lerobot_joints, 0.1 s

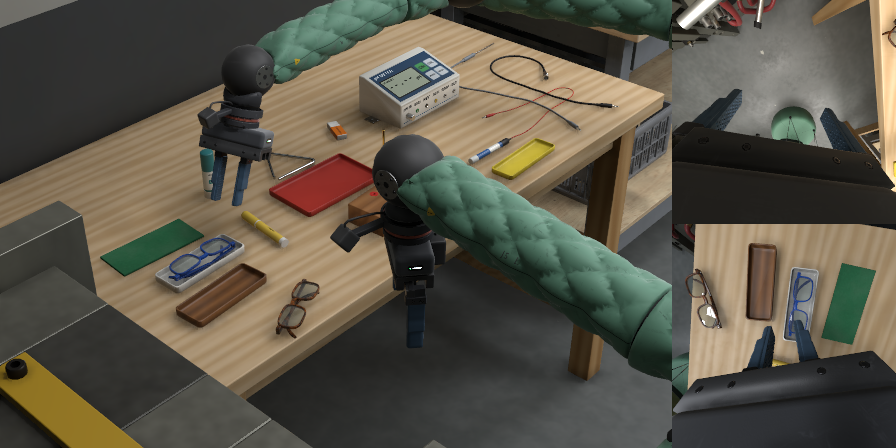R joints 94 33 -97 72 -79 63 -25, 1018 -144 130, 24 34 -91, 88 -47 6, 28. L joints 95 53 -84 102 94 -98 50, 783 297 217, 0 0 -100, 0 -100 0, 110. Torso joints 576. Camera 962 1388 1097, -7 -83 -56, -100 10 -2
{"right_j1.pos": 94.1, "right_j2.pos": 32.5, "right_j3.pos": -96.7, "right_j4.pos": 72.1, "right_j5.pos": -78.8, "right_j6.pos": 62.6, "right_j7.pos": -25.3, "right_grip.pos": 26, "left_j1.pos": 94.5, "left_j2.pos": 52.8, "left_j3.pos": -84.3, "left_j4.pos": 102.3, "left_j5.pos": 94.2, "left_j6.pos": -98.2, "left_j7.pos": 50.1, "left_grip.pos": 100, "t1.pos": 575.5}

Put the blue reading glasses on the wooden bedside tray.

{"right_j1.pos": 93.4, "right_j2.pos": 29.6, "right_j3.pos": -98.9, "right_j4.pos": 68.4, "right_j5.pos": -80.4, "right_j6.pos": 58.1, "right_j7.pos": -14.5, "right_grip.pos": 26, "left_j1.pos": 94.7, "left_j2.pos": 52.7, "left_j3.pos": -84.2, "left_j4.pos": 102.3, "left_j5.pos": 94.4, "left_j6.pos": -98.4, "left_j7.pos": 50.1, "left_grip.pos": 100, "t1.pos": 572.1}
